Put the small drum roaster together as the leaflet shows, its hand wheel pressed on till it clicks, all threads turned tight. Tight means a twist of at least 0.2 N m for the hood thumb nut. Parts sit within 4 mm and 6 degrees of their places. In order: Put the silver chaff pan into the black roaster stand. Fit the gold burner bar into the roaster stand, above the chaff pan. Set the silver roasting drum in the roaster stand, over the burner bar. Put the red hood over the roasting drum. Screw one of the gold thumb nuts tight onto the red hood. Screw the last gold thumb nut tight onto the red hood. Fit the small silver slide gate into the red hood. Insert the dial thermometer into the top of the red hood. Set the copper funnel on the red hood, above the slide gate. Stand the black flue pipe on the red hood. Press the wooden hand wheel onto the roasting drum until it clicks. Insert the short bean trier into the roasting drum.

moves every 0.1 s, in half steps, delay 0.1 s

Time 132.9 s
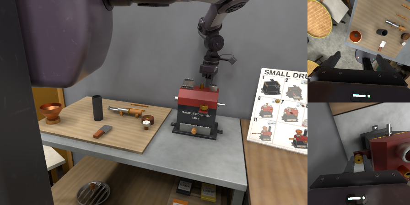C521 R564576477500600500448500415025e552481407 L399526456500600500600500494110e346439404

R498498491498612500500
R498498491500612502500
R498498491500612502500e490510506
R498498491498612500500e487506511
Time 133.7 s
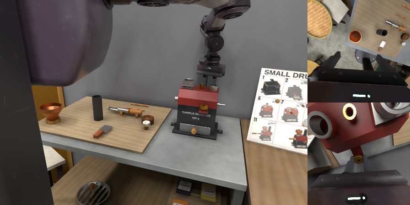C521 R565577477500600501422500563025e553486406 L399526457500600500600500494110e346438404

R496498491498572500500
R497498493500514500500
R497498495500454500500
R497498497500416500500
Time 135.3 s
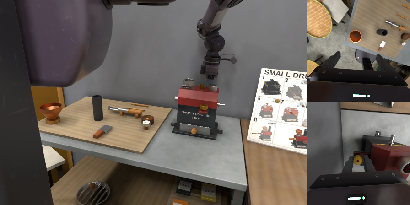C521 R564577477500600500493500400033e551478408 L399526456500600500600500494110e347439404

R499500494
R500500492500498500500
hold
R500500492498500500496
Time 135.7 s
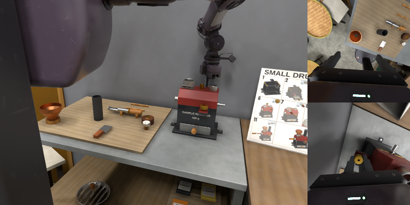C521 R564576477500600500512500401026e551480407 L399526456500600500600500494110e347439404

hold
hold
R499500494500550500500
R500500492500598500500
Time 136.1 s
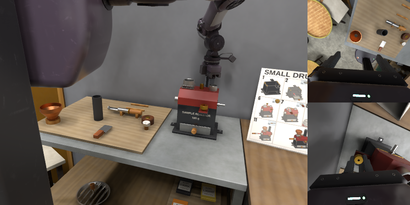C521 R564576477500600500507500400026e551480408 L399526456500600500600500494110e347439404

R500500492498612500500
R500500492498614500500
R500500492498614500500
R498500491500614500500
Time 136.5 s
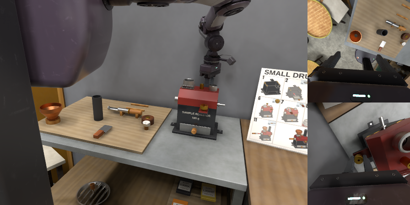C521 R564576477500600500430500429026e552484407 L399526456500600500600500494110e347439404

R497500493500614500500e492514506
R497500493500614502500e491504512
R497500493500612500500
R497500493498612500500e487506511
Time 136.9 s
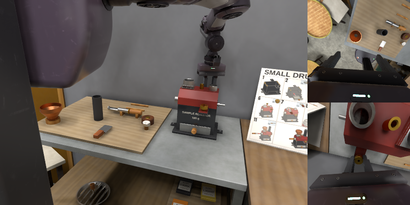C521 R564577477500600500400500508025e552486406 L399526456500600500600500494110e347439404

R499502494498614501500e485500513
R499502494500612500508
R499502494500596500500
R500502492500572500500
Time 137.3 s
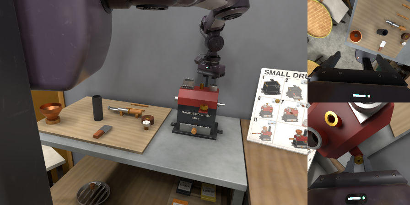C521 R564577477500600500439500579025e552487406 L398526456500600500600500494110e347440404

R500502492500512500500
R500500492500452500500
R499496498500416500500e485486513
R497496497500396500500
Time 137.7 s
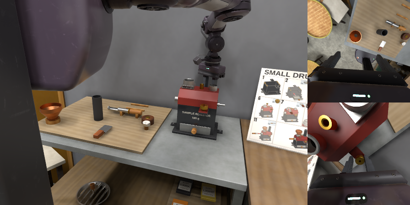C521 R565577477500600500435500576033e553488406 L399526456500600500600500494110e347440404

R497496497500388500500
R497498495500388500500
R497498497500388500500
R499498496500388500500e487480513
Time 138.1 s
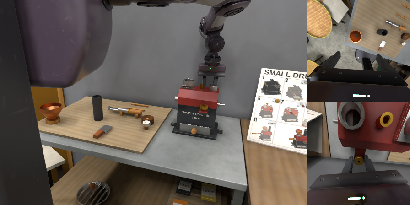C521 R565577476500600500400500501033e552484407 L399526456500600500600500494110e347439404

R499496498500388500500
R497496497500388500500
R497498497500388500500e492496506
R497498495502388500490e495504505 Le505502505
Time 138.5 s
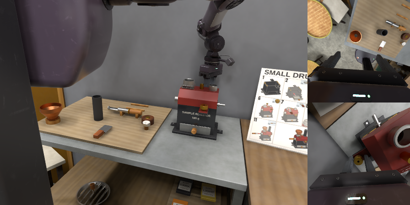C521 R564577477500600499435499424033e551479408 L399526456500600500600500494110e347439404

R499496496500388500500e494510507
R501496496500396500500 Le504496509
R497502493500436500500
R498502491500478500500
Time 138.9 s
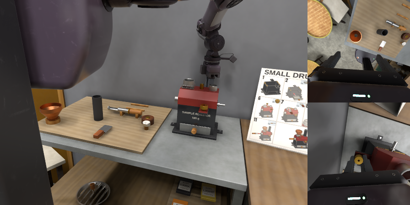C521 R565576477500600500508500400025e551479408 L399526456500600500600500494110e346439404

hold
hold
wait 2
R498502491498548500500
R498502491498596500500
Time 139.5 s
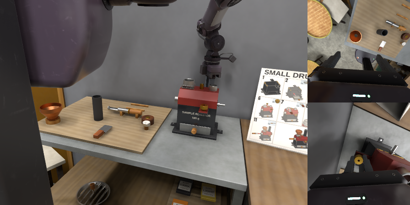C521 R565576477500600500512500401025e551478408 L399526456500600500600500494110e346439404

R498502491498612500500
R498502491498614500500
R498502491498614500500
R498502491500614500500
